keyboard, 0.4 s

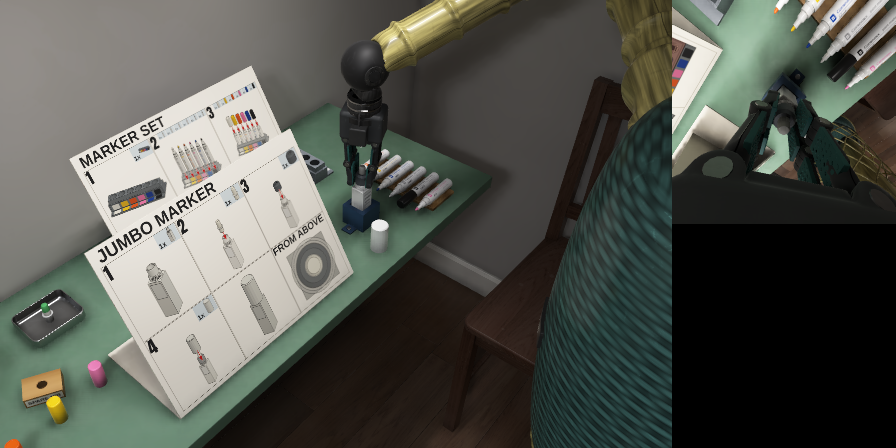R 50 807 1079, 0 100 0, 96 0 -27, 23. Camera 933, 0 66 75, 100 0 0

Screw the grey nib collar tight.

> e44 x23
